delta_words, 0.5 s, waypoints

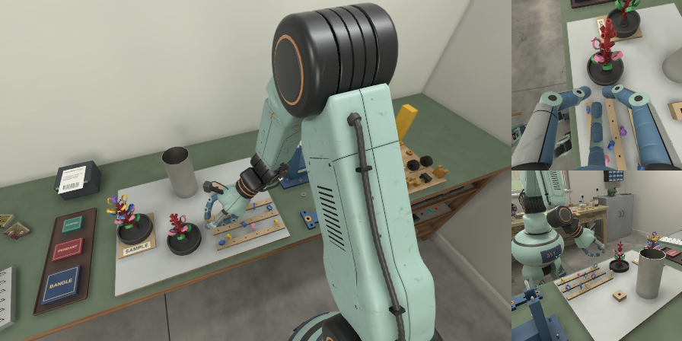R -127 611 374, -64 75 -16, 21 38 90, 21, tips 0 -19 146, 16 9 147, -16 9 147. Base. Camera 736, 0 73 69, 100 0 0

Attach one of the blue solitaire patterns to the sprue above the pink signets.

R right 19 down 5 away 10 tipaway 21 ccw 30 tipleft 3 open 1i500500500m500500500 B500500500
